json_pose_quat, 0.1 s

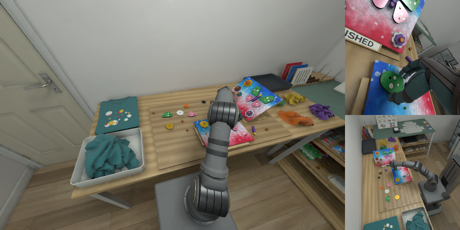R 417 -372 55, 0 0 -100, -55 -84 0, 47, tips 12 7 105, 18 67 106, 3 67 106. Base. Camera 18 138 622, 67 -17 -72, -25 -97 0
{"arm": {"position": [0.417, -0.372, 0.055], "rotation": [0.001, -0.958, 0.287, 0.002], "gripper": 0.047, "thumb": [0.012, 0.007, 0.105], "index": [0.018, 0.067, 0.106], "middle": [0.003, 0.067, 0.106]}, "base": [0.000, 0.000, 0.000]}

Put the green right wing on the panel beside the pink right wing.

{"arm": {"position": [0.431, -0.346, 0.076], "rotation": [0.001, -0.980, 0.198, 0.002], "gripper": 0.058, "thumb": [0.012, 0.003, 0.105], "index": [0.018, 0.073, 0.106], "middle": [0.003, 0.074, 0.106]}}
